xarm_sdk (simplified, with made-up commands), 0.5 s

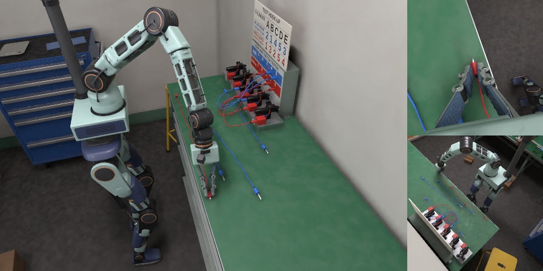R 360 -428 886, -3 -34 -94, -100 8 0, 12. Base. Camera 218 -1159 1772, 14 76 -64, 97 -23 -6
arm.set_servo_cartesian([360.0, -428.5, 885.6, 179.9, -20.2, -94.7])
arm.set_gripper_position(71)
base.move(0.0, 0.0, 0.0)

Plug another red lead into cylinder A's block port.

arm.set_servo_cartesian([382.9, -342.6, 922.2, 180.2, -20.4, -84.5])
arm.set_gripper_position(0)
